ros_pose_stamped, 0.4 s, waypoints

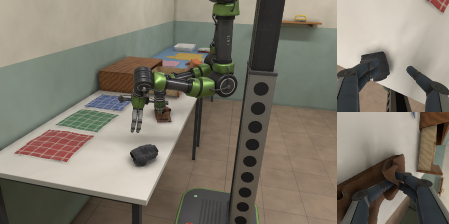R 395 -140 40, 13 -79 -60, 10 -59 80, 0, tips 0 -6 140, 12 10 144, -12 9 144. L 396 333 136, 13 5 -99, 36 -93 0, 59, tips 0 39 146, 12 -38 147, -12 -38 146. Base. Camera 30 1386 642, 19 -91 -37, -98 -22 3
right_pose: {position: {x: 0.3949, y: -0.1403, z: 0.0398}, orientation: {x: 0.891, y: 0.072, z: 0.035, w: 0.448}}
right_gripper: {position: 0.0000}
right_thumb: {thumb_x: 0.0000, thumb_y: -0.0057, thumb_z: 0.1401}
right_index: {index_x: 0.0115, index_y: 0.0098, index_z: 0.1444}
right_middle: {middle_x: -0.0115, middle_y: 0.0090, middle_z: 0.1445}
left_pose: {position: {x: 0.3956, y: 0.3327, z: 0.1364}, orientation: {x: -0.980, y: -0.184, z: -0.069, w: 0.013}}
left_gripper: {position: 0.0594}
left_thumb: {thumb_x: 0.0000, thumb_y: 0.0389, thumb_z: 0.1457}
left_index: {index_x: 0.0115, index_y: -0.0378, index_z: 0.1470}
left_middle: {middle_x: -0.0115, middle_y: -0.0375, middle_z: 0.1465}
base: {forward: 0.0000, left: 0.0000, turn_left: 0.000}

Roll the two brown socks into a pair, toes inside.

right_pose: {position: {x: 0.3945, y: -0.1386, z: 0.0406}, orientation: {x: 0.926, y: 0.075, z: 0.027, w: 0.369}}
right_thumb: {thumb_x: 0.0000, thumb_y: -0.0024, thumb_z: 0.1399}
right_index: {index_x: 0.0115, index_y: 0.0043, index_z: 0.1424}
right_middle: {middle_x: -0.0115, middle_y: 0.0040, middle_z: 0.1421}
left_pose: {position: {x: 0.3957, y: 0.3318, z: 0.1373}, orientation: {x: -0.980, y: -0.184, z: -0.069, w: 0.013}}
left_gripper: {position: 0.0589}
left_thumb: {thumb_x: 0.0000, thumb_y: 0.0386, thumb_z: 0.1457}
left_index: {index_x: 0.0115, index_y: -0.0382, index_z: 0.1470}
left_middle: {middle_x: -0.0115, middle_y: -0.0379, middle_z: 0.1465}
base: {forward: 0.0000, left: 0.0002, turn_left: 0.000}
